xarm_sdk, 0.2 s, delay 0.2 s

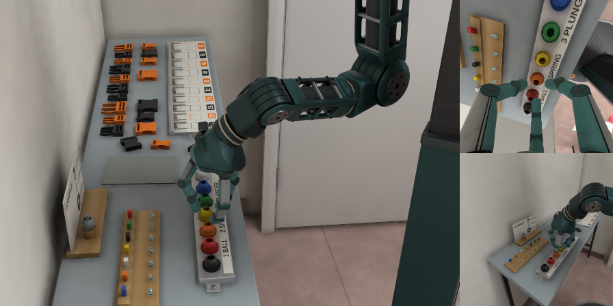R 267 225 69, 10 11 -99, -95 -28 -12, 36, tips 0 -26 152, 23 13 153, -23 13 153. Base. Camera -186 1033 738, 39 -77 -51, -89 -46 0
arm.set_servo_cartesian([266.9, 225.1, 69.2, -172.8, 4.6, -73.0])
arm.set_gripper_position(205)
arm.move_thumb(0.0, -26.2, 152.4)
arm.move_index(22.7, 13.1, 152.8)
arm.move_middle(-22.6, 13.0, 152.6)
base.move(0.0, 0.0, 0.0)

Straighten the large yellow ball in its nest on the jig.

arm.set_servo_cartesian([270.2, 222.2, 70.2, -173.8, 4.4, -78.2])
arm.set_gripper_position(196)
arm.move_thumb(0.0, -25.9, 152.3)
arm.move_index(21.7, 13.1, 152.8)
arm.move_middle(-21.5, 13.0, 152.5)
base.move(-0.3, 0.0, 0.0)
